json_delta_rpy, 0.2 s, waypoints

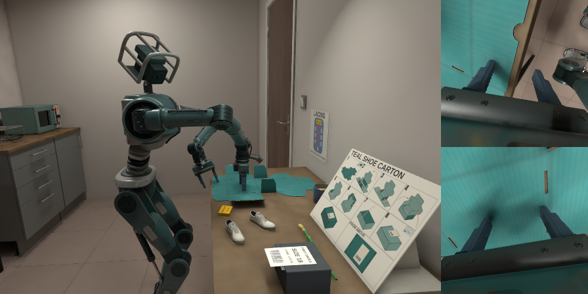R 462 -56 23, -1 0 -100, -1 -100 0, 84. L 305 51 2, 36 -1 -93, -93 1 -36, 66. Base. Camera 296 -1334 507, 5 97 -22, 100 -5 -3

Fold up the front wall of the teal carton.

{"right": {"position": {"x": 0.1, "y": 0.3, "z": -0.2}}, "left": {"position": {"x": -14.5, "y": 1.5, "z": 0.1}, "rotation": {"roll": 0.2, "pitch": 1.7, "yaw": 0.8}, "grip": 0.58}, "base": {"forward": -0.2, "left": -0.1, "turn_left": 0.0}}
